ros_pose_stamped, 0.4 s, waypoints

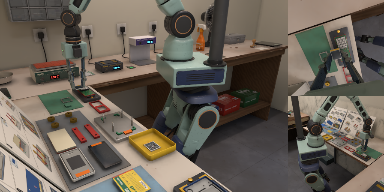R 472 -66 69, 1 -1 -100, -93 -36 -1, 35. Base. Camera 374 976 414, -18 -91 -38, -98 20 0
pose: {position: {x: 0.4717, y: -0.0663, z: 0.0686}, orientation: {x: -0.825, y: 0.565, z: -0.007, w: 0.001}}
gripper: {position: 0.0347}
base: {forward: 0.0000, left: 0.0000, turn_left: 0.000}

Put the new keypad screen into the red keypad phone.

pose: {position: {x: 0.4329, y: -0.0582, z: 0.0531}, orientation: {x: -0.830, y: 0.558, z: -0.003, w: 0.001}}
gripper: {position: 0.0271}
base: {forward: -0.0001, left: 0.0002, turn_left: 0.000}
